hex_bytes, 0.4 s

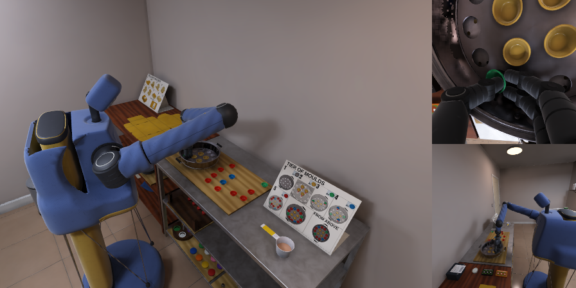R -185 1045 1547, -9 97 22, 36 24 -90, 0, tips 0 -12 176, 15 9 177, -15 10 178. Base. Camera 1093, 1 52 85, 100 -2 0

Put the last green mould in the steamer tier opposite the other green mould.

8017FA7F4800800800F028007DA80180082E80080082A800800800800
